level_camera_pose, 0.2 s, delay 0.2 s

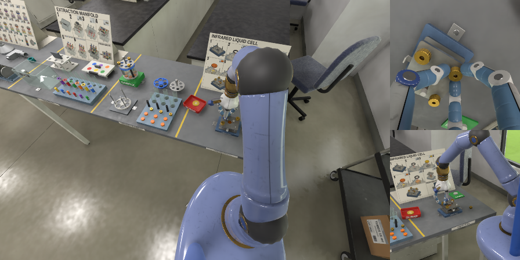R 156 638 489, 0 100 -1, 26 1 97, 18, tips 0 -16 147, 15 9 148, -14 8 147. Base. Camera 702, 0 85 53, 100 0 0
R539659372500600499526501597018t500500500i500500500m500500500 B500500500

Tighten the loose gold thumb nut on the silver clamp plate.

R539659372500600499526501597000t500515493i480488488m519489489
